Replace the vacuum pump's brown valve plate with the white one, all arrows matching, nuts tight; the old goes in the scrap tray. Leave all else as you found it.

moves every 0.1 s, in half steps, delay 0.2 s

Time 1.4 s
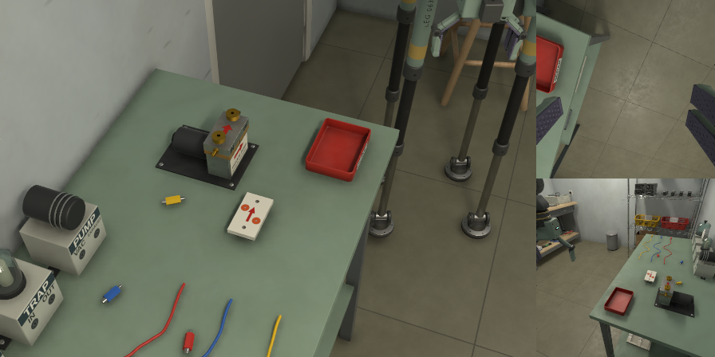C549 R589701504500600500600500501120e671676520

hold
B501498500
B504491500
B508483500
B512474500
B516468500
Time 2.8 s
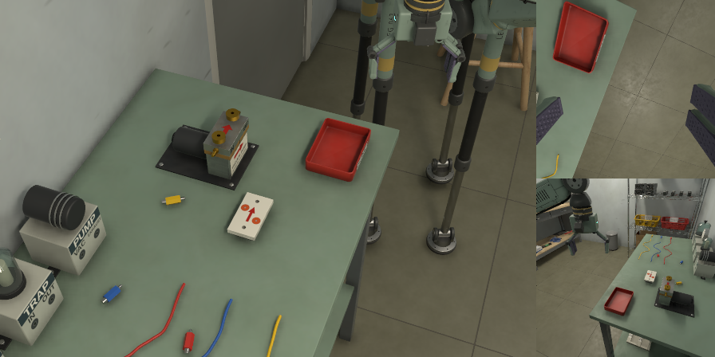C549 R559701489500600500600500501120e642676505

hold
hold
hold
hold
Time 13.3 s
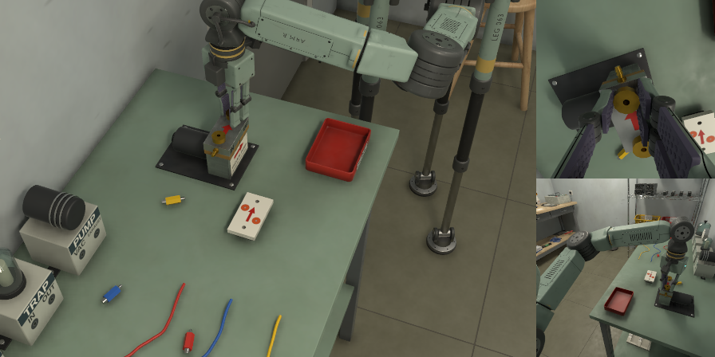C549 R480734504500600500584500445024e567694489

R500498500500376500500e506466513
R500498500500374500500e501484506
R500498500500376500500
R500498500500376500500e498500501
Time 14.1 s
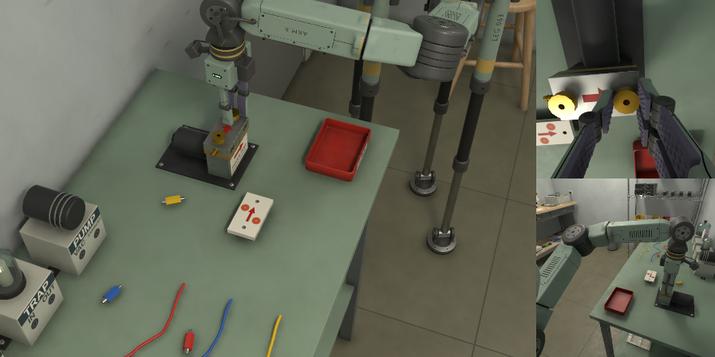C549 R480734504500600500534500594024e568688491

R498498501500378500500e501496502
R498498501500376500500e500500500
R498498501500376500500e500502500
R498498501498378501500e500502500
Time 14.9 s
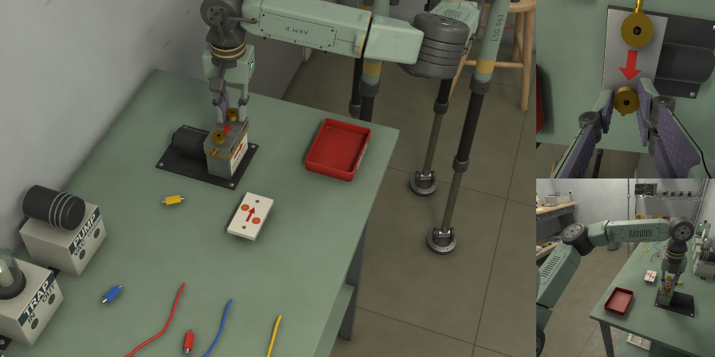C549 R480734504500600500401500513024e569687491

R497498499500374500500e497502499
R497498499500384500500
R497498499500424500500
hold
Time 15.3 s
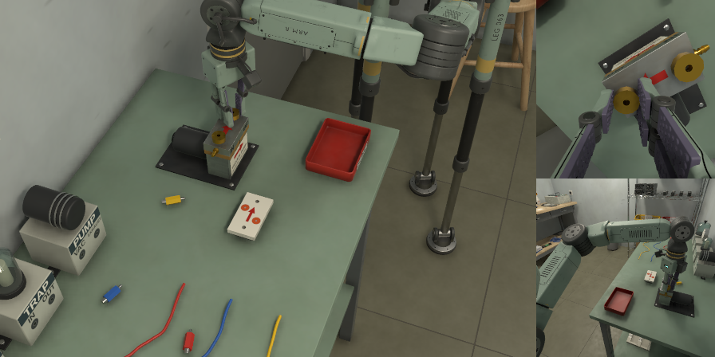C549 R480734504500600501428500431024e569687491

hold
R499498498500500500500
hold
R500500500
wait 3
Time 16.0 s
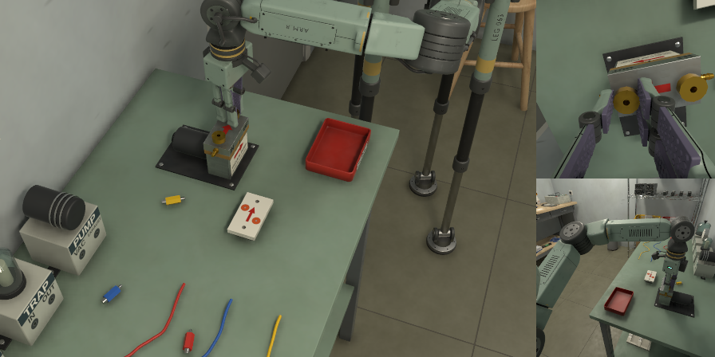C549 R480734504500600500445500417024e569685492

R500500500500516500510
R500498500500538500509
R500498500500572500500
R499500498500602500500
R499500498500620500500
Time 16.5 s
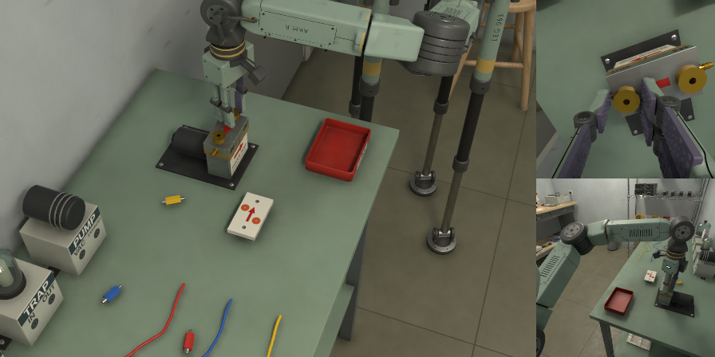C549 R480734504500600500430500428034e569686492

R500500500500626500500
R500500500500624500500
R500502500500626500500
R500500500500624500500e494530492
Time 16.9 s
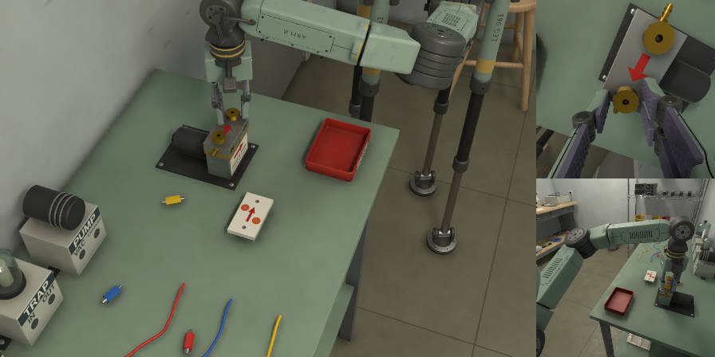C549 R480734504500600500400500505033e568691490

R500500500500622500500
R500500500500624500500e497514497
R499500498500624500500e500500500
R499500498500624500500
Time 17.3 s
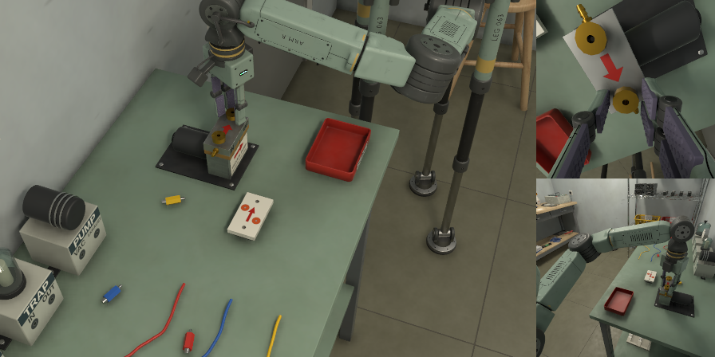C549 R480734504500600500442500582033e566697488

R500500500500624500500e503496501
R500502500500622500500e505490502
R500500500500622500500
R498498501500622500500e499506498
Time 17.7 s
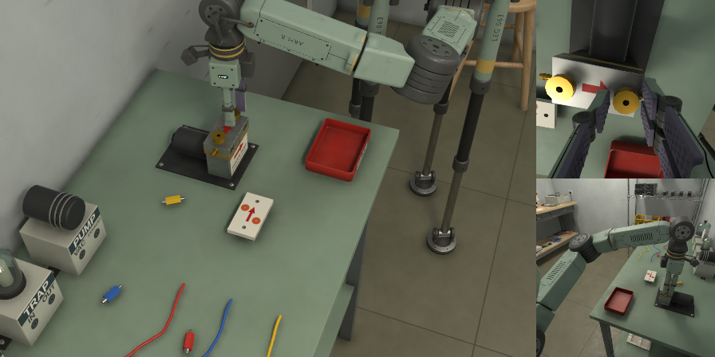C549 R480734504500600500528500596033e566697488

R498500501500624500500e503496501
R500500500500624500500
R500500500500622500500e499506498
R500500500502626499500e504496500
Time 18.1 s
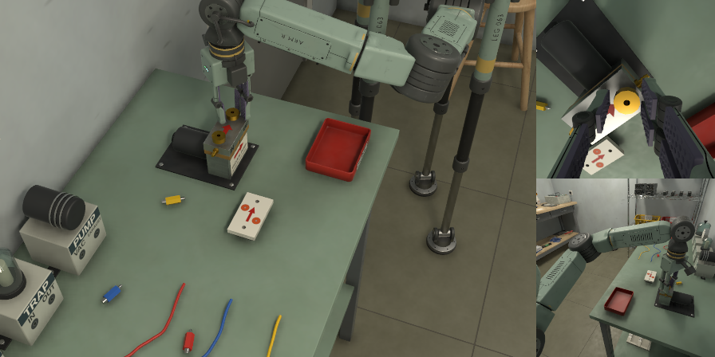C549 R480734504500600499592500539033e566696488

R501500502502622499500
R500500500500620500500
R500500500500622500500e503496501
R500500500500622500500
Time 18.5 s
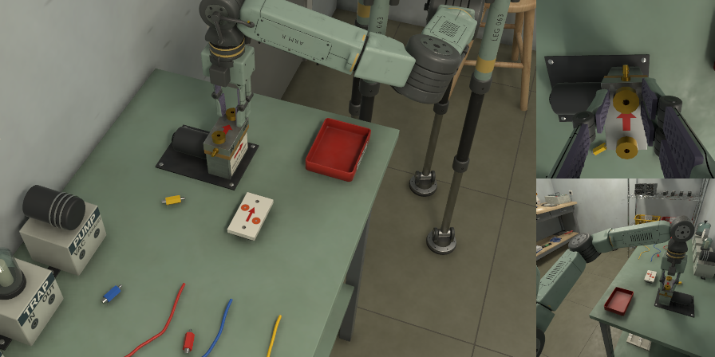C549 R480734504500600500587500452033e566697488

R501498502500614500489
R500502500500558500500
R500502500500494500500
R500498500500434500500
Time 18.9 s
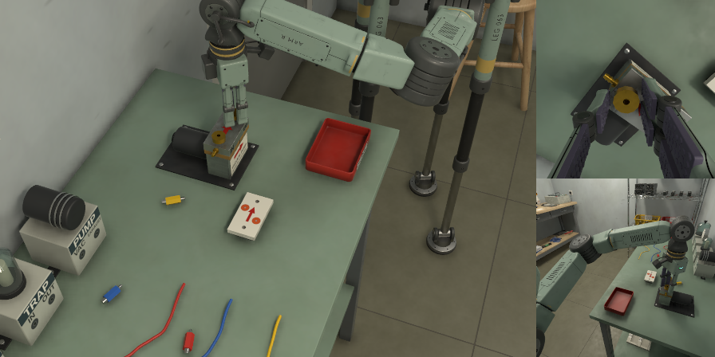C549 R480734504500600500525500403031e565698488

R500498500500396500496
R500498500500380500500
R500498500500378500500
R500498500500376500500
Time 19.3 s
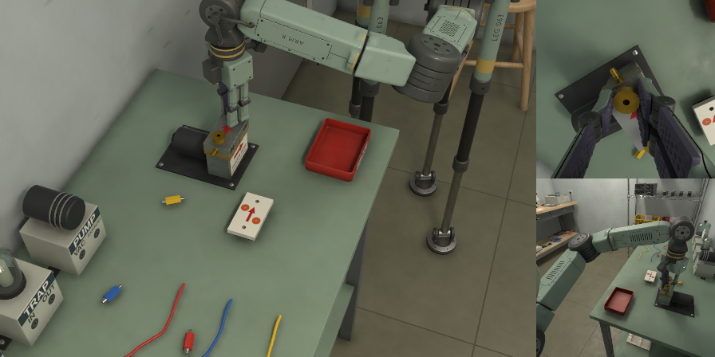C549 R480734504500600500570500429024e566696488

R500498500500376500500
R500498500500376500500e506464513
R500498500500376500500
R500498500500374500500e502490504
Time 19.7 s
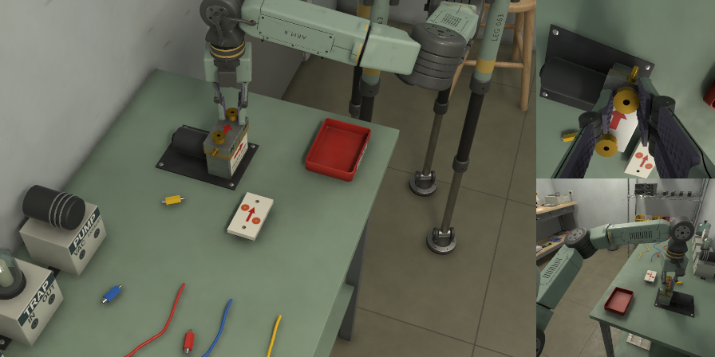C549 R480734504500600500600500509024e568691490

R500498500500374500500
R500498500500376500500e497508497
R500498500500376500500
R500498500500376500500e497504499
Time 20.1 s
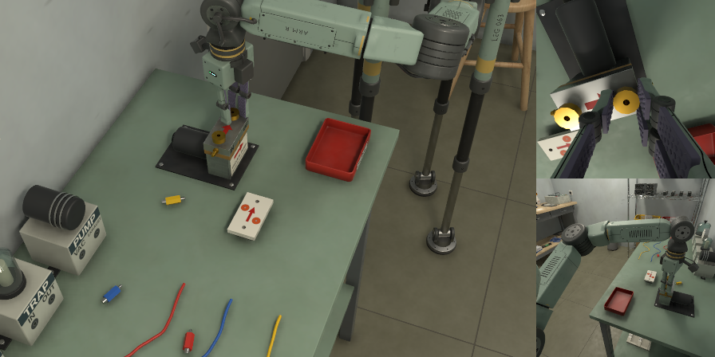C549 R480734504500600500555500584024e569687491

R500498500500374500500e498500501
R500498500500376500500e498500501
R500498500500376500500e498498501
R500498500500376500500e501494502
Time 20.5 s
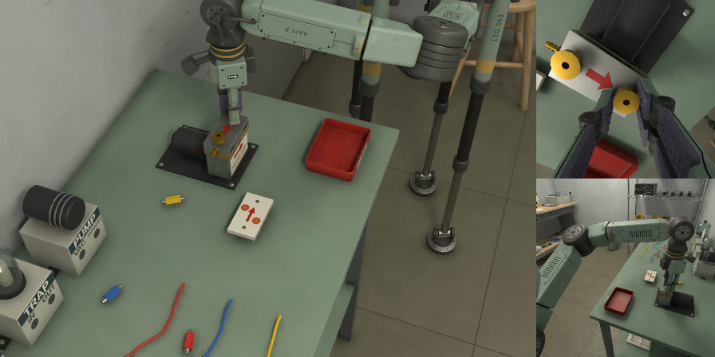C549 R480734504500600500468500595024e568688491

R498498501500378500500e497502499
R498498501500378500500
R498498501500376500500e497504499
R500498500497378499500e498502501
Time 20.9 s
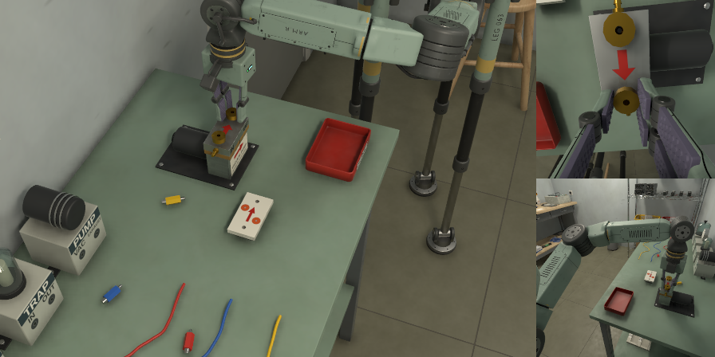C549 R480734504500600501406500534024e569688491

R500498500499376498500e499494503
R500498500500374500500e496496502
R500498500500386500510
R500498500500442500509
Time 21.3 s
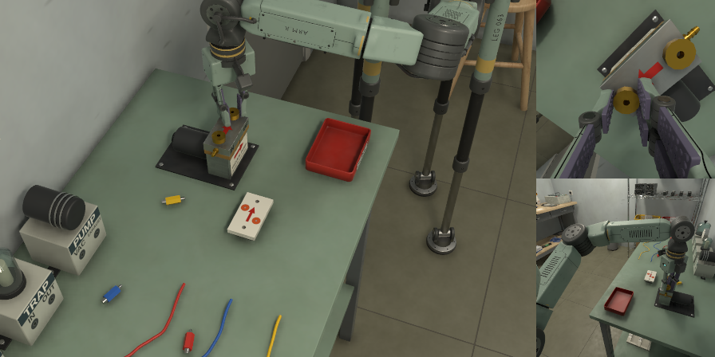C549 R480734504500600500414500448024e569687491

R500498500500504500500
R500500500500566500500
R499502498500604500500
R500500500500620500500e491534489
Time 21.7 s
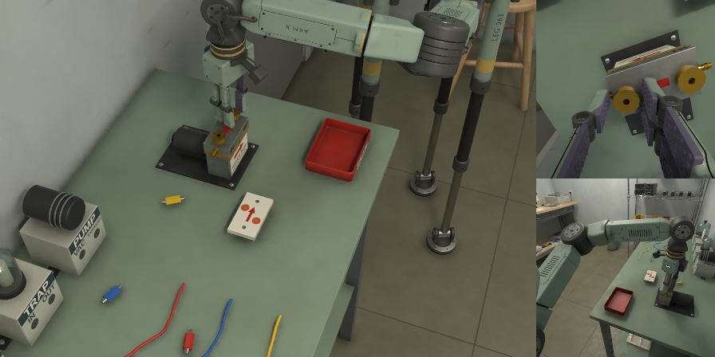C549 R480734504500600500430500428033e569686491

R500500500500624500500
R500500500500624500500
R500500500500624500500
R500500500500624500500
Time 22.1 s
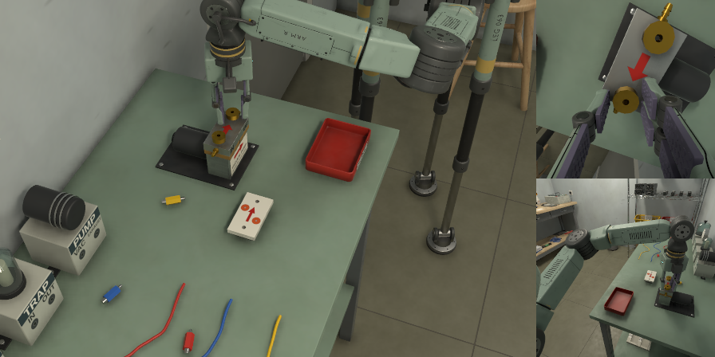C549 R480734504500600500400500506033e567692489

R499502498498624501500
R500500500500624500500e500500500
R500500500500624500500
R499500498500622500500
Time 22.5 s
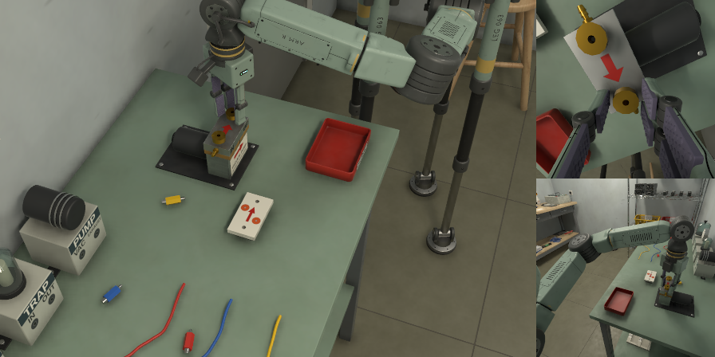C549 R480734504500600500442500582033e566697488

R500500500500622500500e501494502
R500500500500622500500
R500498500500626500500
R498502501500626500500e500498500
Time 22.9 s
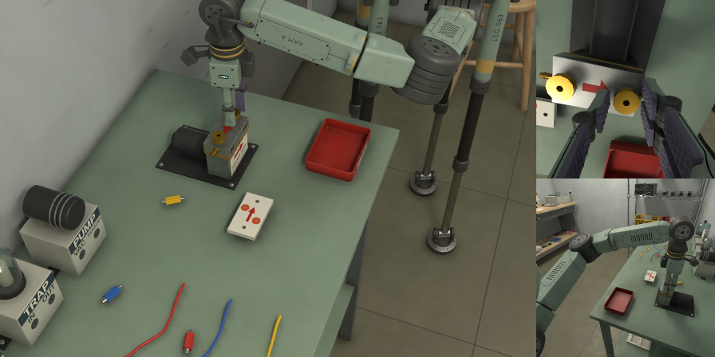C549 R480734504500600500527500596033e566697488

R498502501500622500500
R501498502500622500500e500500500
R500500500500622500500e503494501
R500500500500622500500
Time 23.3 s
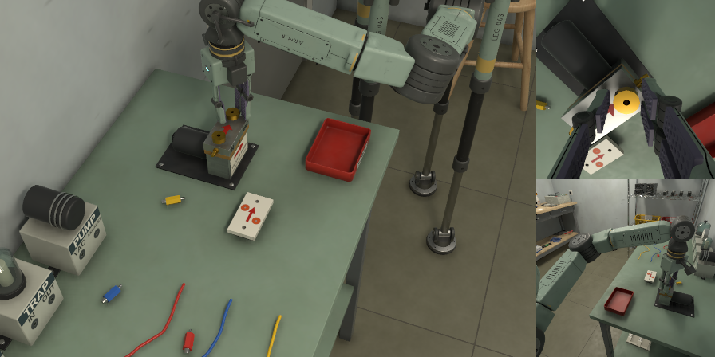C549 R480734504500600500592500538033e566697488

R500500500500624500500
R500500500502624499500e501496502
R500500500502622499500
R501498502500622500500
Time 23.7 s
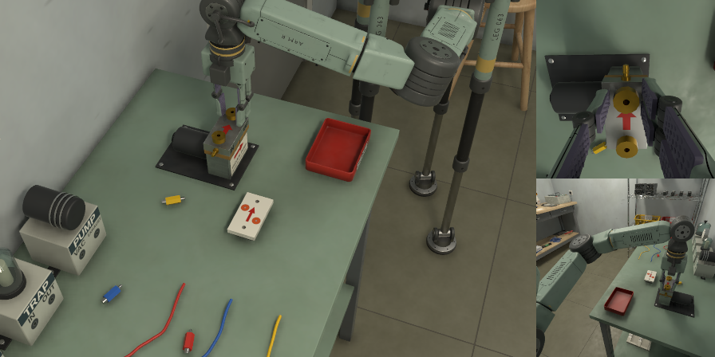C549 R480734504500600500588500452033e565698488

R500502500500614500500
R500502500500572500500
R500500500500528500500
hold
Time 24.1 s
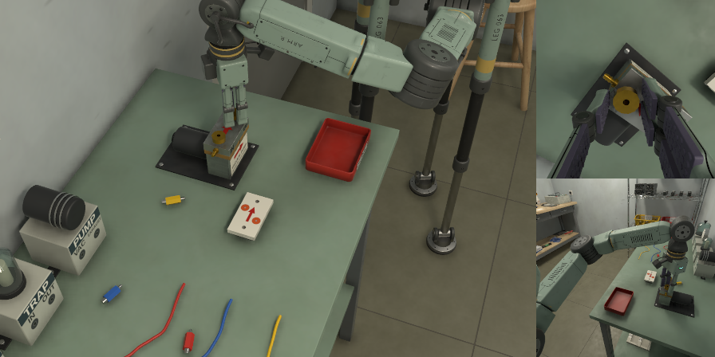C549 R480734504500600500523500403033e565699488

R500500500
R500500500500496500489
R500500500500484500500
R500500500500466500500
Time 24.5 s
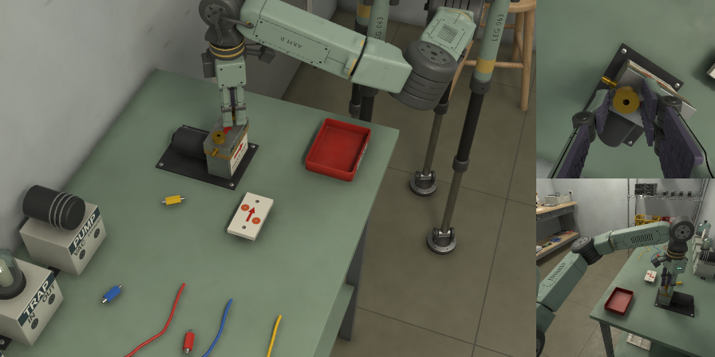C549 R480734504500600500518500402033e565700488

R500500500500428500500
R500500500500396500496
R500500500500378500500
R500500500500378500500
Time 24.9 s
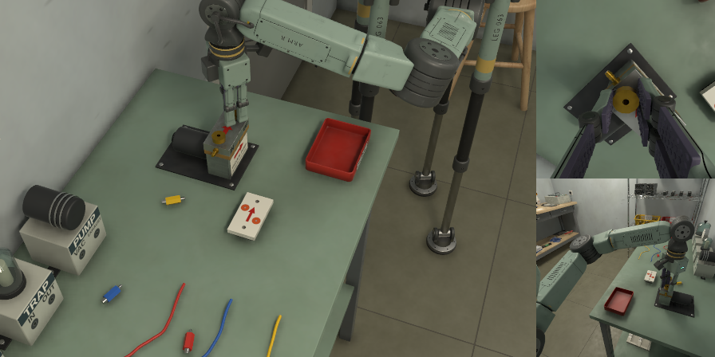C549 R480734504500600500553500415025e565698488

R500500500500376500500e509466509
R500500500500374500500
R500500500500378500500
R500498500500378500500
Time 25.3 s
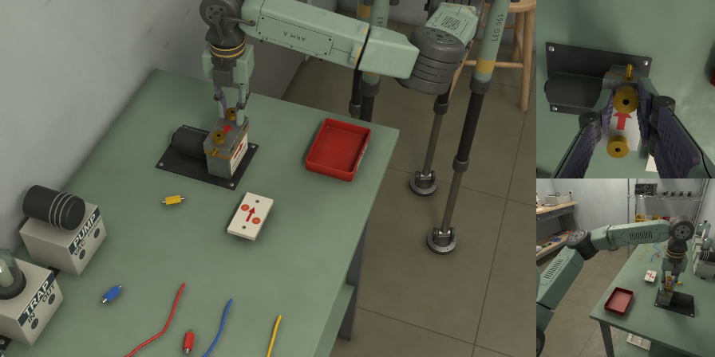C549 R480734504500600500599500488024e567693489

R498498501500376500500e501482508
R498498501500376500500e499494503
R498498501500374500500e499494503
R500500500500374500500e497502499
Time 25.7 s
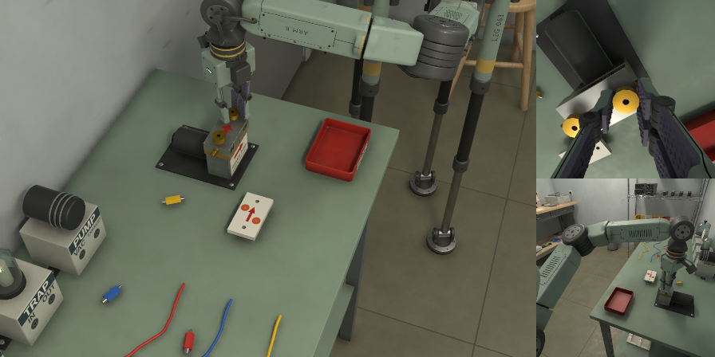C549 R480734504500600500572500569024e569687491

R500500500500376500500
R500498500500376500500e497508497
R498498501500376500500
R498498501500376500500e497504499
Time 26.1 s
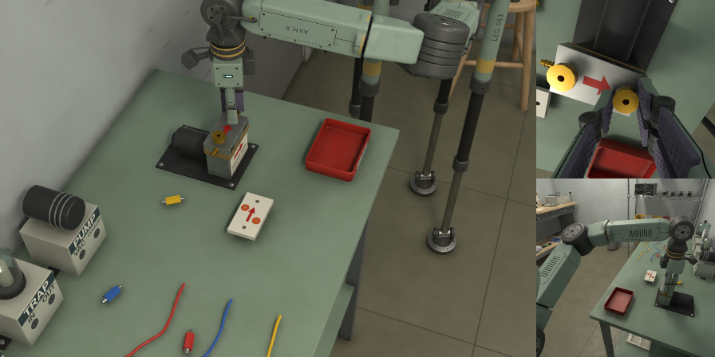C549 R480734504500600500491500600024e569687491

R500500500500376500500e498500501
R500500500500376500500e500500500
R500500500500378500500e500500500
R500500500500378500500
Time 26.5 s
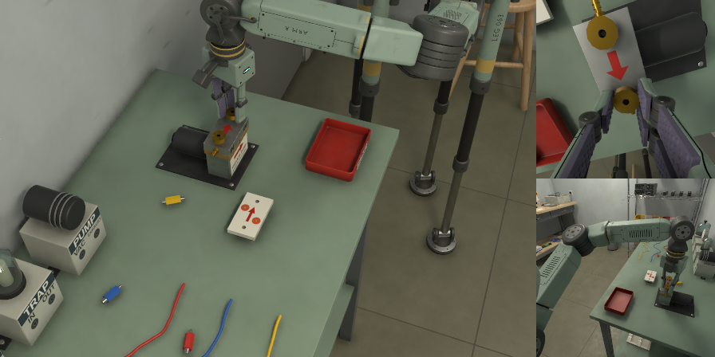C549 R480734504500600500416500554024e568687491

R500500500500376500500e497502499
R500498500500376500500
R500500500500376500500e501486506
R500500500500390500510
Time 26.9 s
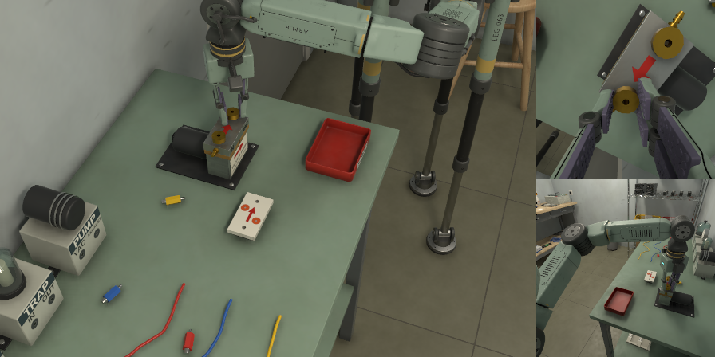C549 R480734504500600500405500468024e569687491

R500500500500440500508
R502498499499506498500
R500500500500566500500
R500500500500604500500
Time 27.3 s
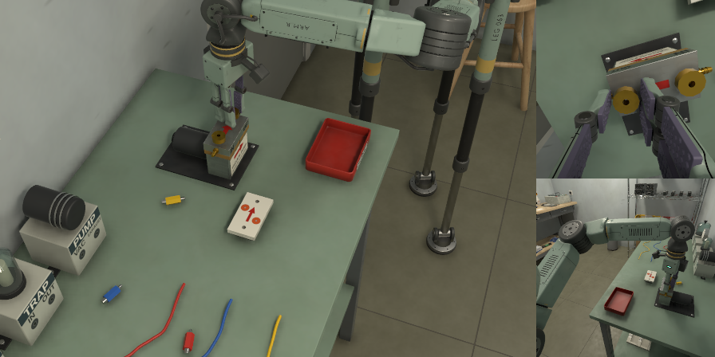C549 R480734504500600500438500422033e569684493

R500500500500620500500
R500500500500624500500
R499500498500626500500
R500500500500624500500
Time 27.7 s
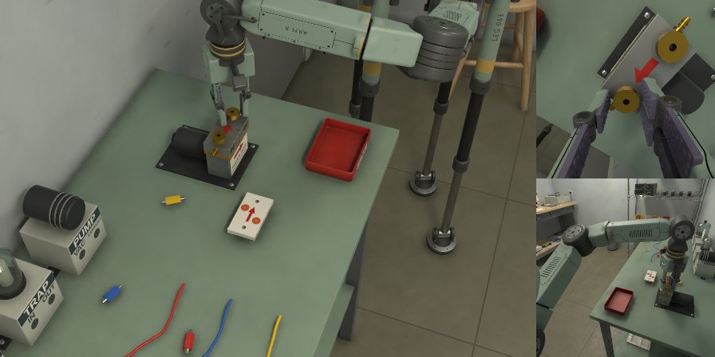C549 R480733504500600500401500483032e568688491

R500500500500626500500e490532491
R500500500500626500500
R500502500500624500500
R499500498500622500500e497502499
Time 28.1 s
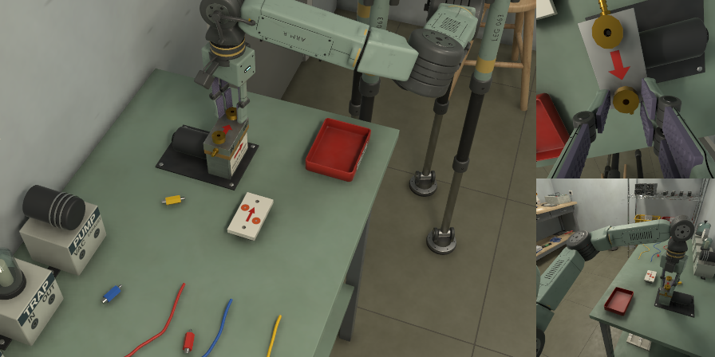C549 R480733504500600500426500567032e567694489

R500500500500624500500
R500500500500622500500
R498502501500622500500e501496502
R497500499500622500500e503490503
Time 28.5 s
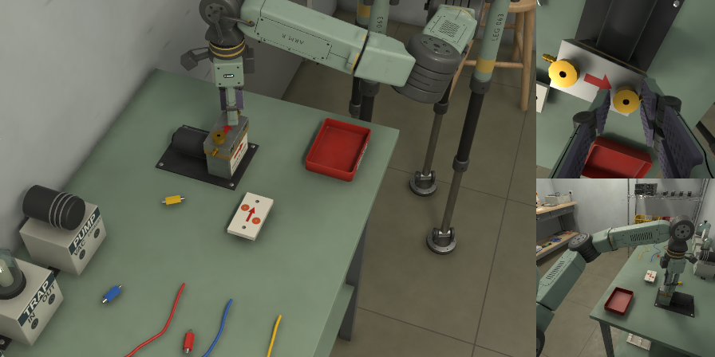C549 R480733504500600500506500600032e566697488

R500498500500624500500
R500500500500624500500e502500499
R500502500500624500500e504496500
R500500500500624500500
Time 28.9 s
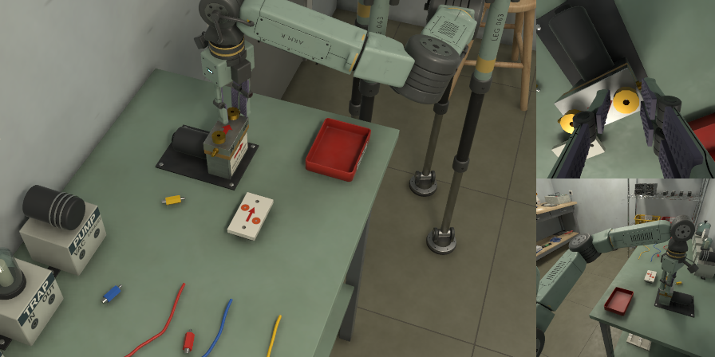C549 R480734504500600500581500558032e565697488

R500500500500624500500e500502500
R500500500500622500500e503492501
R501498502500624500500
R501500502500624500500e500498500
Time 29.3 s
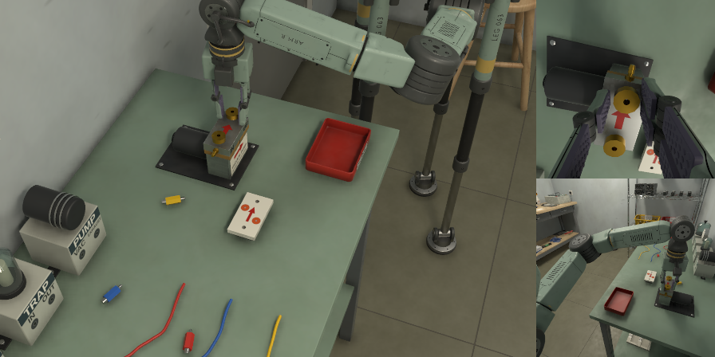C549 R480734504500600500596500473032e566697488

R500502500502626499500e501494502
R500500500500614500489
R500498500500560500500
R500500500500494500500
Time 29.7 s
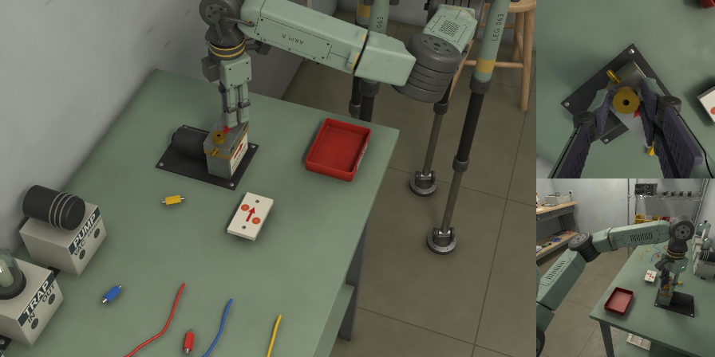C549 R480734504500600500540500408032e566696488

R500500500500434500500
R498500501500396500500
R497500499500380500500
R499500498500376500496
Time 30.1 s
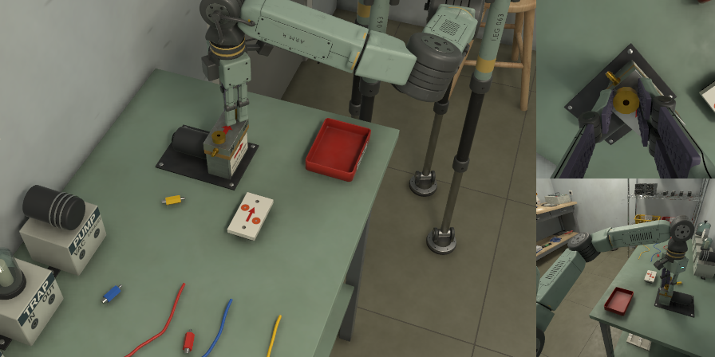C549 R480734504500600500552500415025e566696488

R499500498500376500500
R499500498500378500500
R499500498500378500500
R500500500499376498500e502490505
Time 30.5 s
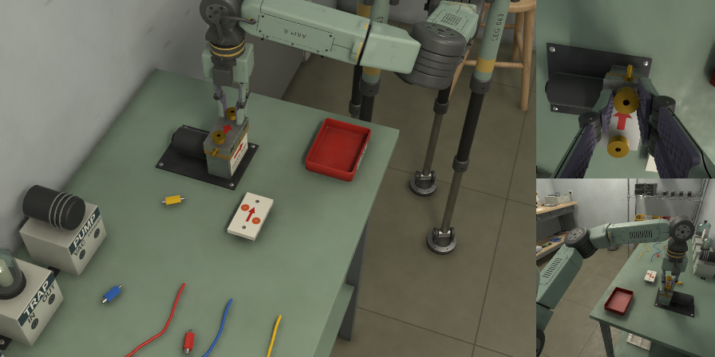C549 R480734504500600500599500487024e568691490

R500500500499374498500
R500500500500374500500e501498502
R500500500500376500500e500500500
R500500500500376500500e500498500
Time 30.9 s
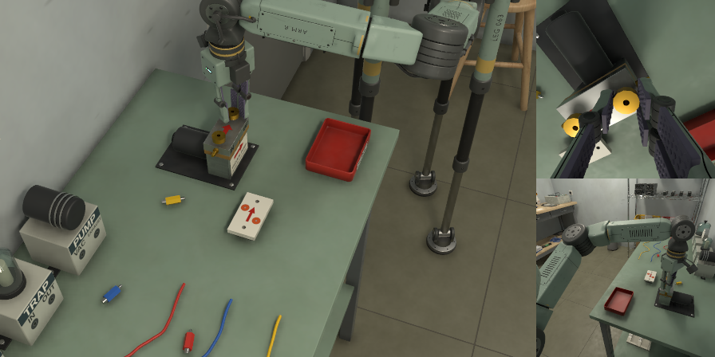C549 R480733504500600500572500570024e568687491

R500500500500374500500e499502498
R500500500500374500500
R500500500500376500500e499504498
R500500500500378500500
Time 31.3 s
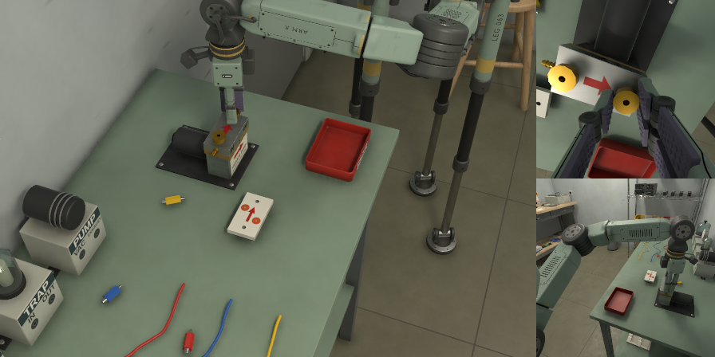C549 R480733504500600500490500600024e568687491

R501500502500378500500e499504498
R501500502500376500500e500502500
R501500502500376500500e497508497
R500500500500376500500e497502499
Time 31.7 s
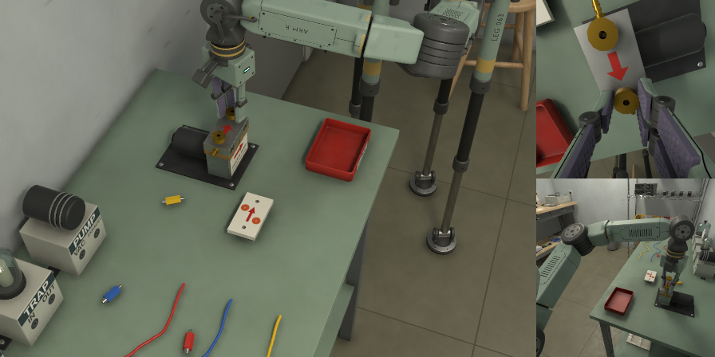C549 R480733504500600500416500555024e569687491

R500500500500376500500e498498501
R500498500500376500500e498500501
R500494500500374500500
R498494501500382500500
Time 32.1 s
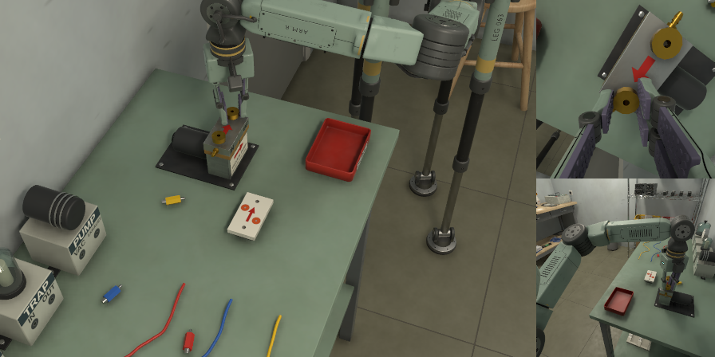C549 R480733504500600500405500470024e569687491

R500494500500424500500
R500498500500470500500
hold
hold
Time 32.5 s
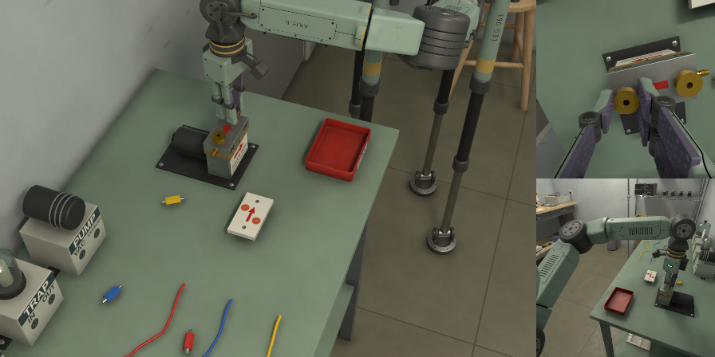C549 R480732504500600500444500417024e569684493

R501478502500522500500
R505460502500548500500
R524462509500576500500
R544482515500596500500e530518480
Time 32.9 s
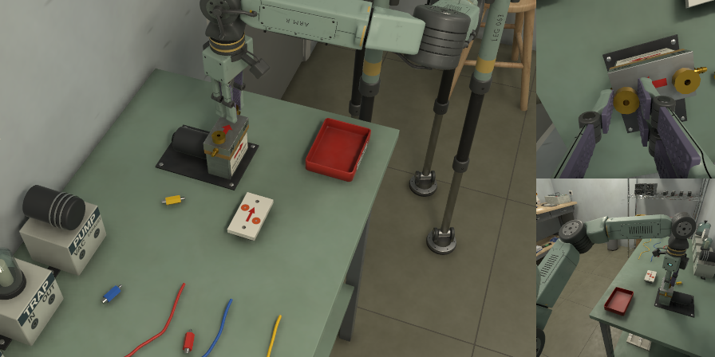C549 R480730504500600500437500423024e569683493

R555504515500610500500e537534470
R553520516502614499500
R549530516501614497500
R541534514499614498500
